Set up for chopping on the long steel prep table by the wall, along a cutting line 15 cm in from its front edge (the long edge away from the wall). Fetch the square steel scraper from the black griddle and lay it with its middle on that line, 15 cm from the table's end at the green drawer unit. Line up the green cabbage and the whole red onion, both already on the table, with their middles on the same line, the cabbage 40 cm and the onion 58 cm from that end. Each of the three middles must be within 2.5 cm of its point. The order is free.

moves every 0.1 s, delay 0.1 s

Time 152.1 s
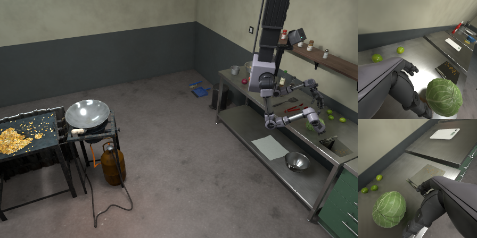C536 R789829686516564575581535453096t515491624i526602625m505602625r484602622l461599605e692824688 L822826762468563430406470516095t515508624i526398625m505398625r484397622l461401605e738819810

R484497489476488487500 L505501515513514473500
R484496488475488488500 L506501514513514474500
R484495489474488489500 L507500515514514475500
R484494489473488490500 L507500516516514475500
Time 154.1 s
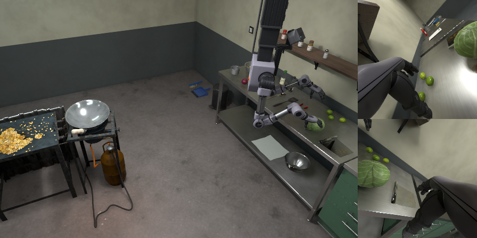C536 R771820674533594493594467504096t515491624i526602625m505602625r484602622l461599605e668827695 L830825791533594491434530569095t515508624i526398625m505398625r484397622l461401605e729822819

B464521549
B457525558
B451528565
B447530571
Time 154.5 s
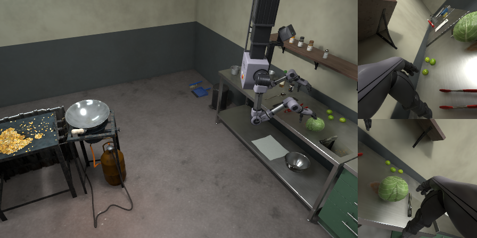C536 R769820703534594498593467519096t515491624i526602625m505602625r484602622l461599605e665827707 L809825828534594496424530558095t515508624i526398625m505398625r484397622l461401605e708822838

B444531575
B442532577
B441533580
R498501500 B443532578
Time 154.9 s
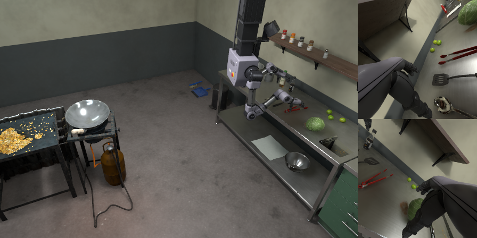C536 R759821745533594506586467539096t515491624i526602625m505602625r484602622l461599605e657827724 L769825875534594504413530539095t515508624i526398625m505398625r484397622l461401605e669822861

B444531575
B447529570
L500501499 B452527565
B457525559
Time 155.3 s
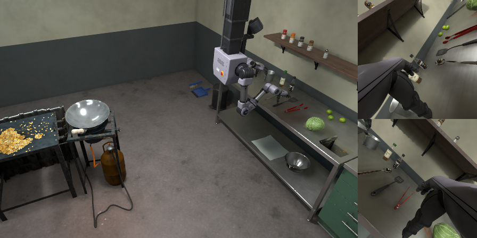C536 R740821781531594513575467557096t515491624i526602625m505602625r484602622l461599605e645827739 L722825910532594511406530519095t515508624i526398625m505398625r484397622l461401605e626822876

B464521549
B472517538
B480512528
B488508517
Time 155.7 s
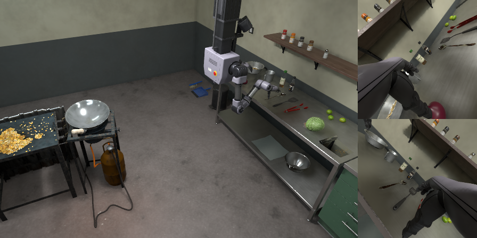C536 R725821801529594517567467567096t515491624i526602625m505602625r484602622l461599605e635827747 L689825927530594516405530506095t515508624i526398625m505398625r484397622l461401605e596822879

hold
hold
hold
hold
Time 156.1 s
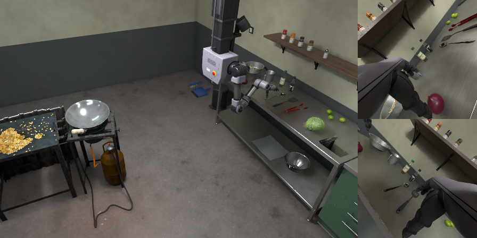C536 R723821804529594518565467568096t515491624i526602625m505602625r484602622l461599605e633827749 L684825929530594516405530504095t515508624i526398625m505398625r484397622l461401605e590822880

hold
L502508503t500501500i500499500m500499500l500499499
L504518506501500500500
L506529510501499501500t500501500
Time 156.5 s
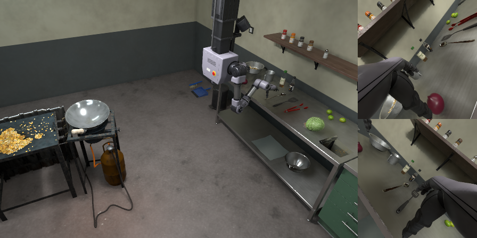C536 R723821804529594518565467568096t515491624i526602625m505602625r484602622l461599605e634827748 L685827930530594517405530504096t515509624i526397625m505397625r484397622l461402605e590822880

L508537512501499501500
L510542513502499501500
L510542513
L510538510
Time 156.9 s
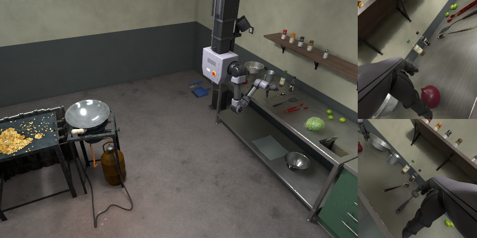C536 R723821804529594518565467568096t515491624i526602625m505602625r484602622l461599605e634827749 L688843935528594519404528503096t515509624i526397625m505397625r484397622l461403606e591822879

L509534509
L508528506
L507523505
L505517503
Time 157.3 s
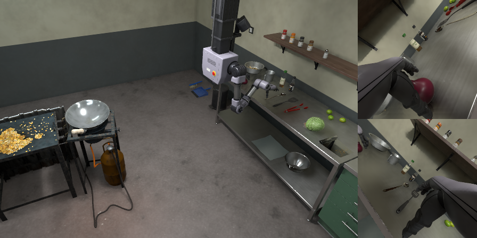C536 R723821804529594518565467568096t515491624i526602625m505602625r484602622l461599605e634827749 L692856938528594519404528503096t515509624i526397625m505397625r484397622l461403606e594821880

L504512503
hold
hold
hold
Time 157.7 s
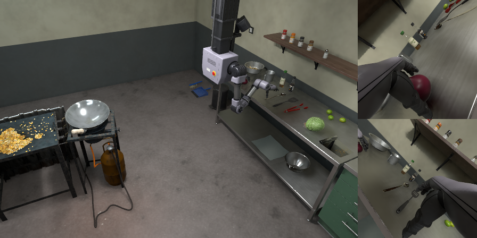C536 R723821804529594518565467568096t515491624i526602625m505602625r484602622l461599605e634827749 L693861939528594519404528503096t515509624i526397625m505397625r484397622l461403606e596820881

L500501500
hold
L500500500t500498500i500501500m500502500r500502500l501503501
Lt500495500i500504500m500506500r500505500l501506503
Lt500492500i499507500m500509500r501509500l502507503
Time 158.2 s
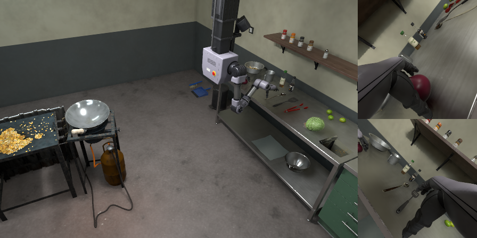C536 R723821804529594518565467568096t515491624i526602625m505602625r484602622l461599605e634827748 L693861939528594519404528503096t515509624i526398625m505397625r484398622l462405607e596820881

Lt500491500i499509500m500510500r501510500l502507501
Lt500490500i499510500m500510500r501511500l502509501
Lt500489500i499510500m500511500r501510500l501505500
Lt500489500i499510500m500511500r501511500l501504500
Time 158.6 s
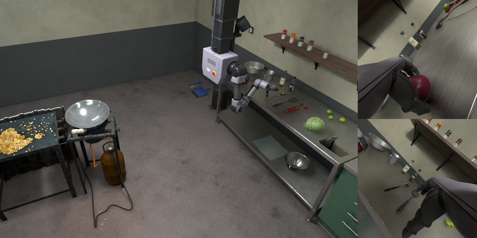C536 R723821804529594518565467568096t515491624i526602625m505602625r484602622l461599605e634827748 L693861939528594519404528503075t515498624i525408626m505409625r485410622l464416610e596820881

Lt500490500i499511500m500499500r500505500l501504500
Lt500495500i500501500m500500499r500501500l500499500
Lt501486500i500504500m500503500
Lt502479498i499509499m500507499
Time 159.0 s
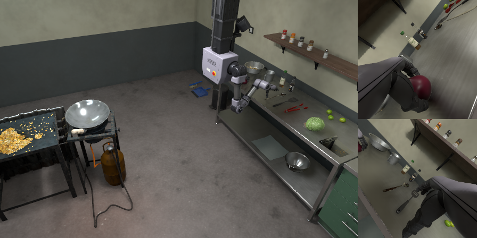C536 R723821804529594518565467568096t515491624i526602625m505602625r484602622l461599605e634827748 L693861939528594519404528503065t515492624i524414626m505412625r486418622l465420610e596820881

Lt502479498
Lt502478497i499513499m500510499r500502500l500501500
Ll500502500
hold
Lr500503500
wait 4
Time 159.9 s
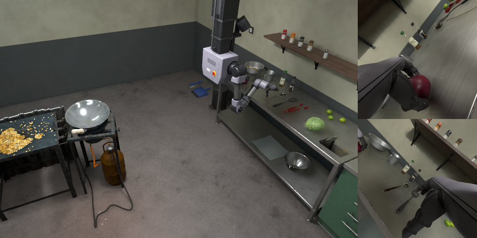C536 R723821804529594518565467568096t515491624i526602625m505602625r484602622l461599605e634827748 L693861939528594519404528503062t515490624i524414625m505413625r486419622l465419610e596820881

L501501499
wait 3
L501492500
L501482500
L501469501
L500460501
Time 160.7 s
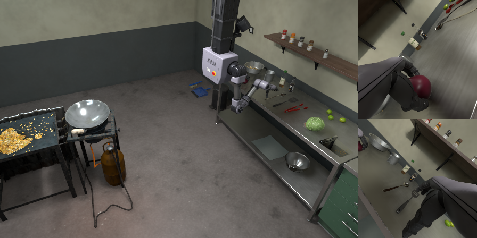C536 R723821804529594518565467568096t515491624i526602625m505602625r484602622l461599605e634827748 L694858939528594519404528503062t515490624i524414625m505413625r486419622l465419610e596820881

L500458501
L500461500
L501470500
L501481500
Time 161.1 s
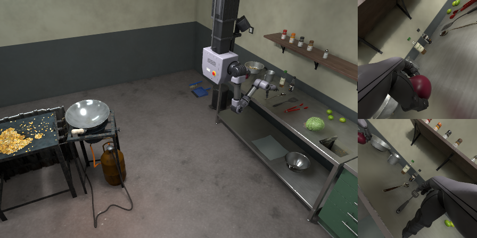C536 R723821804529594518565467568096t515491624i526602625m505602625r484602622l461599605e634827748 L693841939528594519404528503062t515490624i524414625m505413625r486419622l465419610e597820882

L500491500
hold
hold
hold
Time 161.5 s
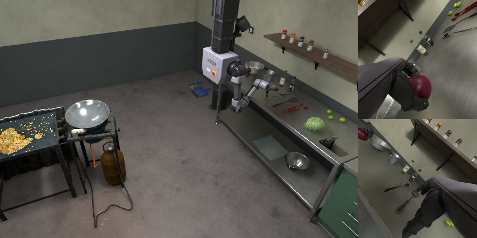C536 R723821804529594518565467568096t515491624i526602625m505602625r484602622l461599605e634827748 L694836939528594519404528503062t515490624i524414625m505413625r486419622l465419610e598819883

B501497498
B502491492
B503481482
B503471473
B504461465
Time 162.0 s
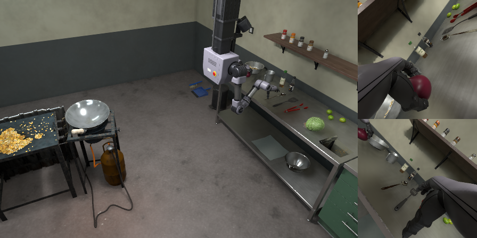C536 R725821798529594517567467566096t515491624i526602625m505602625r484602622l461599605e635827745 L699836934529594519404528506062t515490624i524414625m505413625r486419622l465419610e602819880

B505453457
B506445450
B507440445
B507436442
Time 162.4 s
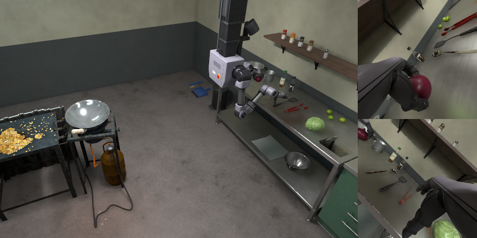C536 R735821765531594513575467558096t515491624i526602625m505602625r484602622l461599605e639827724 L726836904531594515406528517062t515490624i524414625m505413625r486419622l465419610e623819862

Lt500478497 B506434440
B506431437
B507432438
B507434440
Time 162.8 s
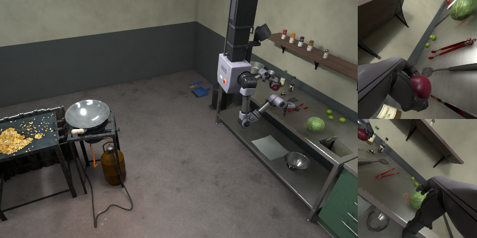C536 R742821716533594508584467543096t515491624i526602625m505602625r484602622l461599605e640827692 L759836853533594509410528534062t515490624i524414625m505413625r486419622l465419610e650819832

B506437443
B506441446
B505447451
B505454458
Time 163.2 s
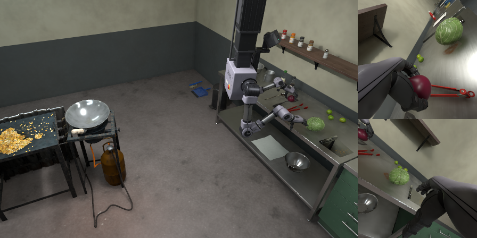C536 R741821668534594502590467528096t515491624i526602625m505602625r484602622l461599605e636827663 L781836801534594503417528549062t514490624i524414625m505413625r486419622l465419610e669819798

B504463466
B504472474
B503482483
hold
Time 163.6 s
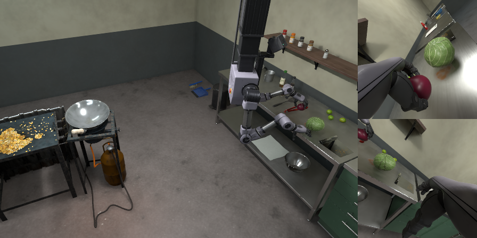C536 R735821640534594498593467518096t515491624i526602625m505602625r484602622l461599605e631827645 L789837767534594500423528557062t514490624i524414625m505413625r486419622l465419610e678819777

Lt502478497
hold
hold
hold
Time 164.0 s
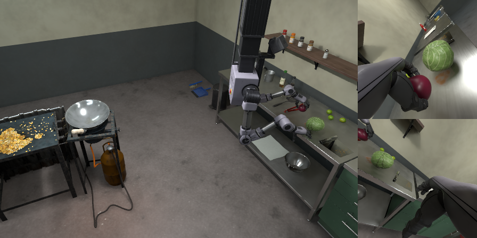C536 R735821638534594498593467517096t515491624i526602625m505602625r484602622l461599605e630827644 L790836765534594500424528558062t515490624i524414625m505413625r486419622l465419610e679819775

hold
hold
hold
hold
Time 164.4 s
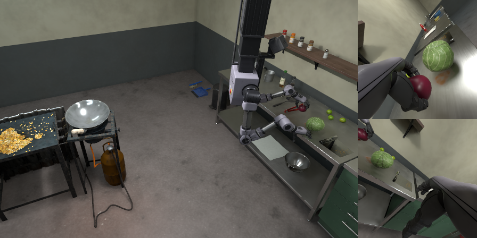C536 R735821637534594498593467517096t515491624i526602625m505602625r484602622l461599605e630827644 L790836764534594499424528558062t515490624i524414625m505413625r486419622l465419610e679819774

L500508500
L500518501
L499527501
L499533501
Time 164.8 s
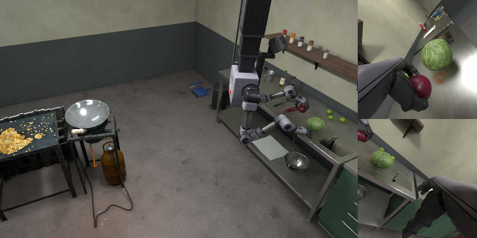C536 R735821637534594498593467517096t515491624i526602625m505602625r484602622l461599605e630827644 L790840764534594499424528558062t515490624i524414625m505413625r486419622l465419610e679819774

L500533500
L500529500
L500525501
L500520501
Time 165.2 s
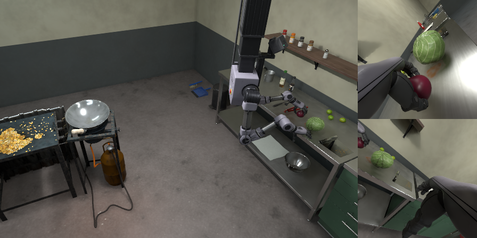C536 R735821637534594498593467517096t515491624i526602625m505602625r484602622l461599605e630827644 L790852764534594499424528558062t515490624i524414625m505413625r486419622l465419610e677820774

L500515500
L500511500
L500505500
hold
